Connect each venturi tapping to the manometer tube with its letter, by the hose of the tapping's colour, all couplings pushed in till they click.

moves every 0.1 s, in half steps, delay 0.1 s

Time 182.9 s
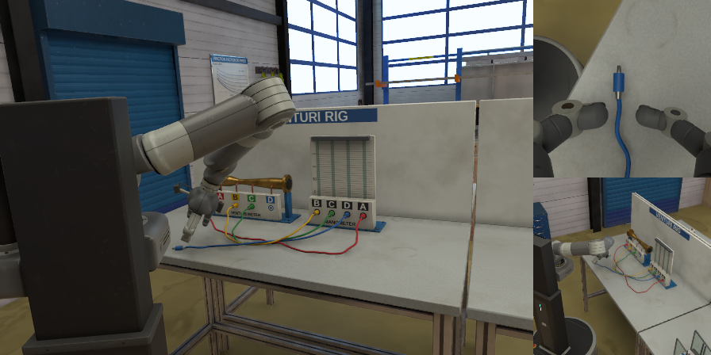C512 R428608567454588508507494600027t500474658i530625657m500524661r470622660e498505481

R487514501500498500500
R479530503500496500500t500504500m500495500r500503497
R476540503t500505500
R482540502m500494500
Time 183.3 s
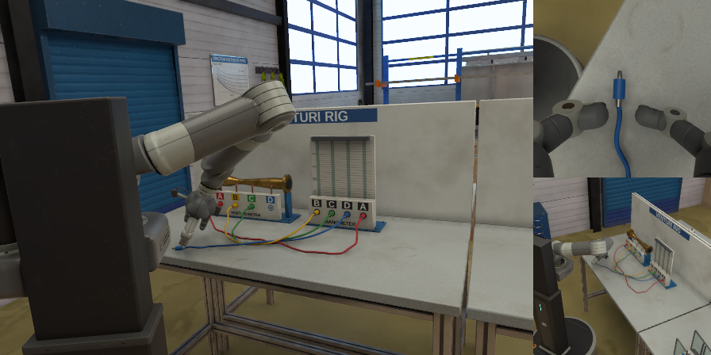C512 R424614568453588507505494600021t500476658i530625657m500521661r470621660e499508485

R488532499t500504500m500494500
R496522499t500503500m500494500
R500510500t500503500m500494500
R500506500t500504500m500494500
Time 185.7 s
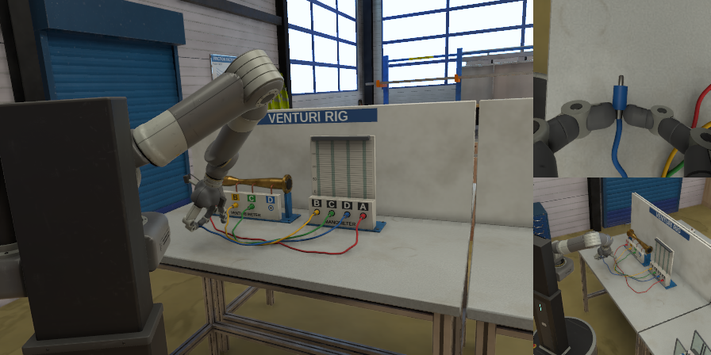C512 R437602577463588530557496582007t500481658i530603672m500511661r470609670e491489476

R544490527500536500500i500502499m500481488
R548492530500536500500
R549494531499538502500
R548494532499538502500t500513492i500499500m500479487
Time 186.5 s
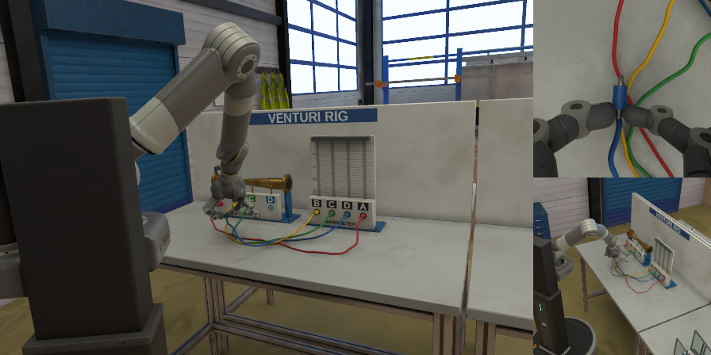C512 R459600591483588545593498538007t500481659i530603672m500511661r470607670e479475485

R550502534498538499500t500516490i500498501m500476484r500495502e459472550
R549504535500538500500i500498502m500476483r500494503e457474553
R549504535500538500500e454476558
R547506534498536499500t500517489i500497502m500474482r500496502
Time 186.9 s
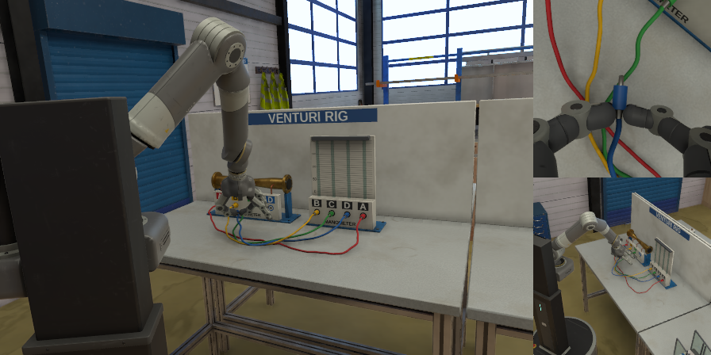C512 R471601599496588547600500509007t500481659i530602673m500511661r470602672e471470497

R544506535498536499500
R541506532498538499500t500518488m500473481r500496502
R538506533498538499500i500498501m500473480
R536506532498538499500t500519488i500498501m500472480r500497502
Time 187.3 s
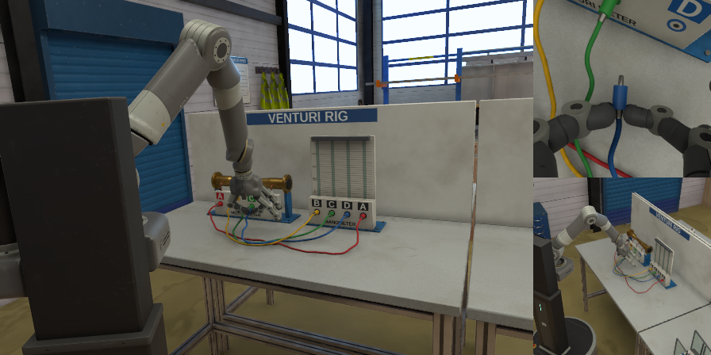C512 R480603606509589545598500480007t500481659i530599675m500511661r470599674e461468510

R533508530498536499500e455502556
R529508529499534497500t500519487i500497501m500472479r500497501e464508550
R527510528498530499500e468512548
R524510528500520500500
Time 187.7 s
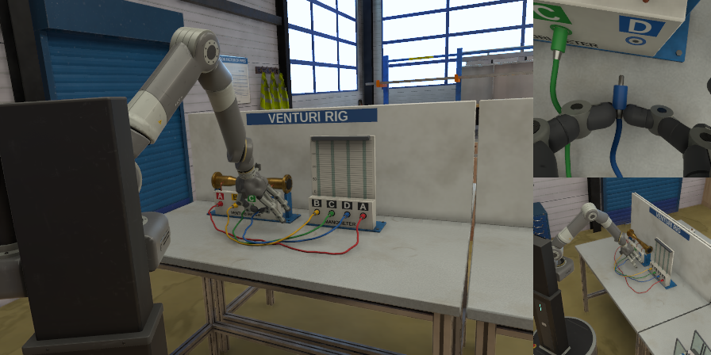C512 R488604613520589541590501456007t500482659i530595676m500511661r470595676e454470521

R519512525
R513508513499502497500t500518488i500499500m500473481r500499501
Rt500514491i500496501m500478486r500496502
Rt500511493i500494502m500483490r500494503
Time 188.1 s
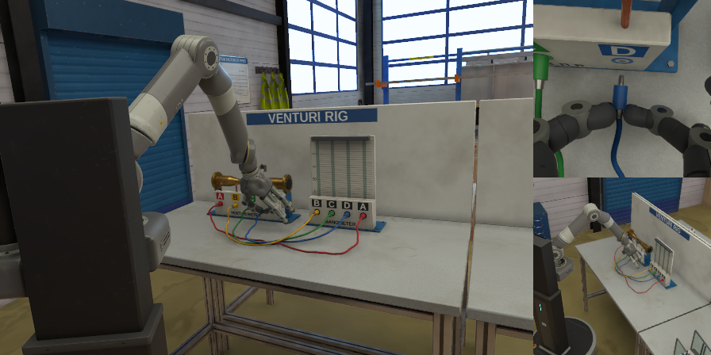C512 R490606616522589540588500452007t500482659i530594676m500511661r470594676e453473525

Rt500510494i500497501m500486491r500497501
Ri500501500r500501500
R502500501
R506500509499498502500
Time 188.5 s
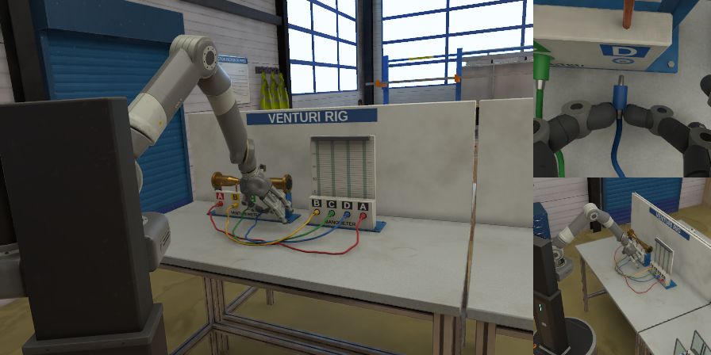C512 R490606616522589540588500453007t500482659i530592677m500511661r470592677e453473525

R513498516498494503500i500502499r500501499
R513498513
R506500506
R498498503
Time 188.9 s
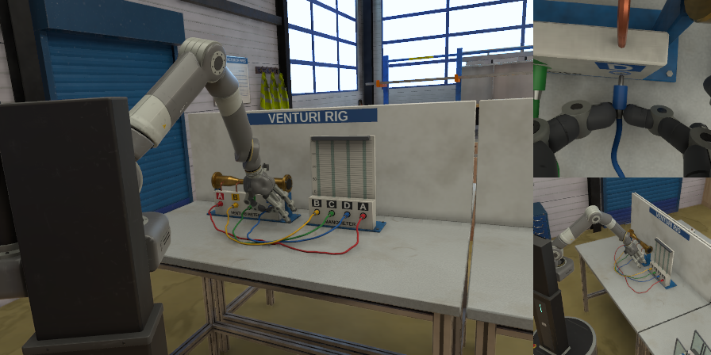C512 R493606619519590539589500455007t500482659i530594676m500511661r470593677e458475523

hold
R503500499
hold
hold
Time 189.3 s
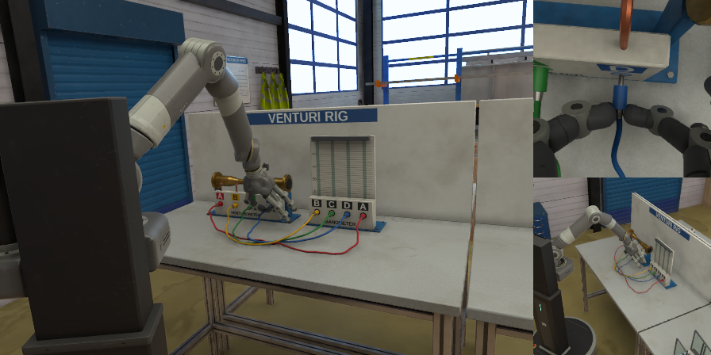C512 R493606619520590540589500455007t500482659i530594676m500511661r470593676e459475523

R501498503
R502498504
R504500505
R504500505
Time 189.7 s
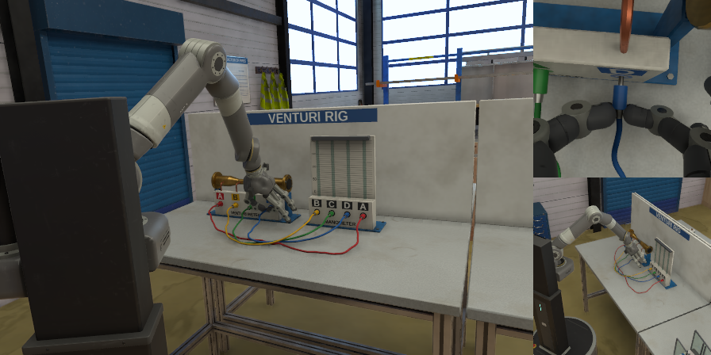C512 R493606620520590539589500455007t500482659i530594676m500511661r470593676e459476524

R504500505t500511493m500484490r500501500
Rt500512492m500481488
R502500504t500514491m500479486
Rt500516490m500476484
Rt500518488m500473481
R503500507t500519487m500471479
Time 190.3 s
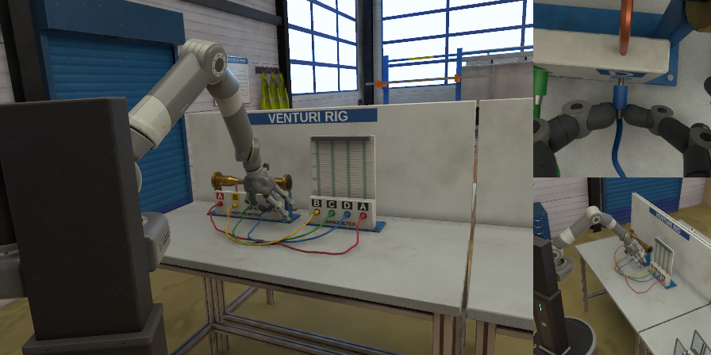C512 R493606620520590539589500455007t500482659i530594676m500511661r470595676e459476524

R502502508
R503502509
R505500511
R505500511
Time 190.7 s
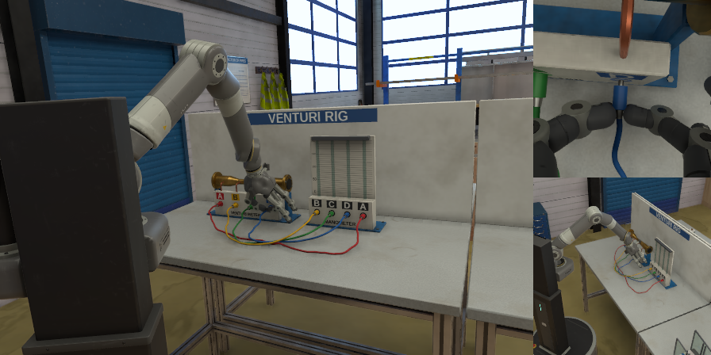C512 R493606621520590539589500455007t500482659i530594676m500511661r470594676e460477524

hold
R505498513
R507498514
R505500513
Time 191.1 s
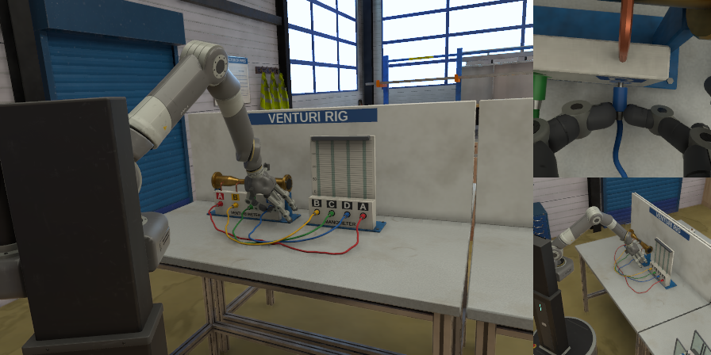C512 R494606621519590539589500455007t500482658i530594676m500512661r470594676e460477524

R506498516
R508498517e512510501
R509498518e516512498
R508498520e511510502
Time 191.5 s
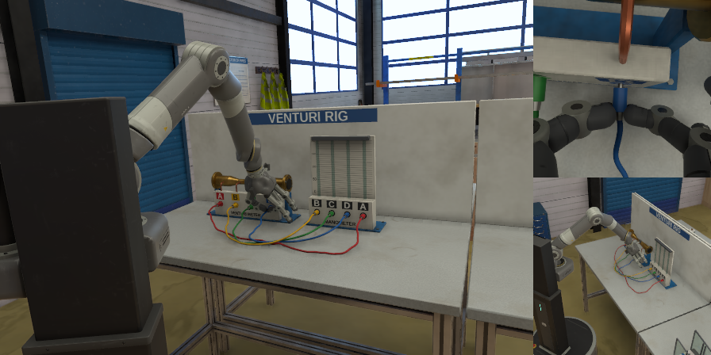C512 R494606622520590539589500455007t500482658i530594676m500512661r470594676e461478524

R508500517e507510504
R505500513e504508505
R505500511e504508505
R503502509e502506504
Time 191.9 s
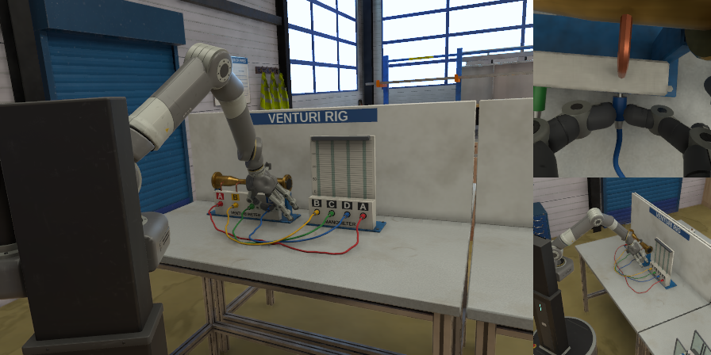C512 R495606624520590539589500455007t500482658i530594676m500512661r470594676e462479524

Re501504503
R503500507
hold
hold
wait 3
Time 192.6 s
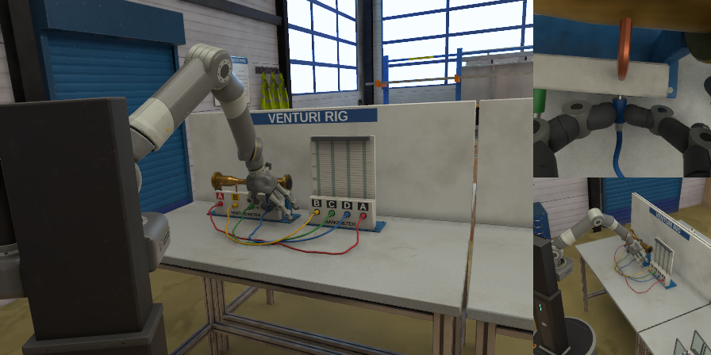C512 R495606624520590539589500455007t500482658i530594676m500512661r470594676e462479524

R502500504t500514492m500477485
R501500503t500505498m500491496
Rt500499500m500501500
R499500502t500498500m500502500
Rt500496500m500504500
R498502499t500495500m500505500
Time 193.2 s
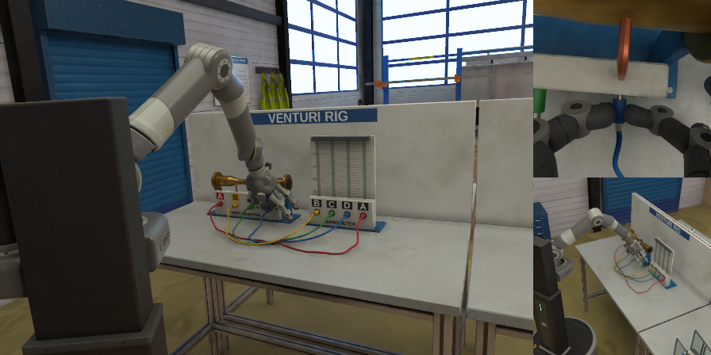C512 R495606624520590540589500455009t500481659i530594676m500512661r470594676e462479524

Rt500494499i500514493m500511499r500515492
Rt500497499i500520489m500508499r500517491
Ri500517490m500505499r500517490
Ri500518488r500516489
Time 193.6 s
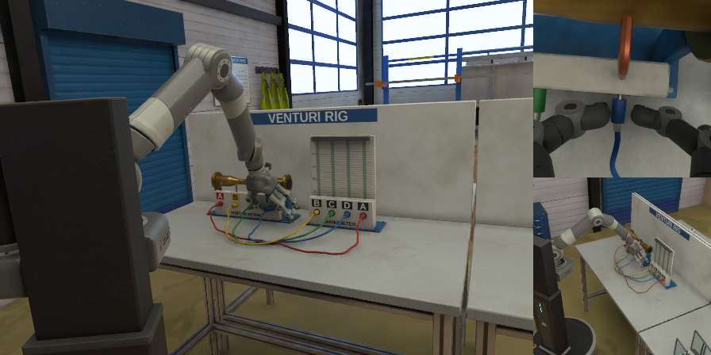C512 R495606624520590540589500455023t500476658i530608669m500521660r470608670e462479524

Ri500513490r500514489
R498500499501500498500t500501500r500511491
R498502496505502496500i500504497r500506495
R494506494508502496500i500503497
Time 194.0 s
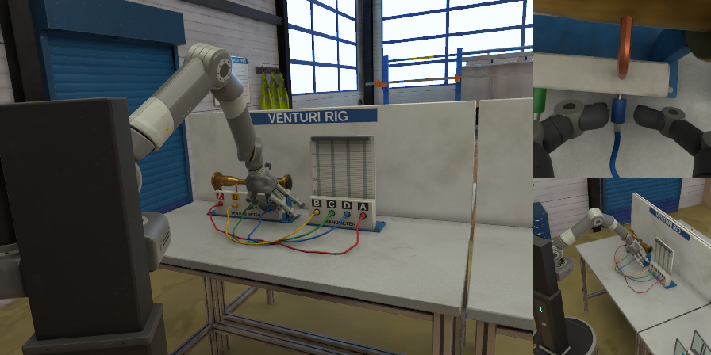C512 R495606624520589540589500455023t500476658i530620661m500522660r470622659e460478525

R496506492511502495500i500505496
R496506492511502495500
R494504491509504494500t500504500m500496500
R494502494508504496500t500505500m500495500
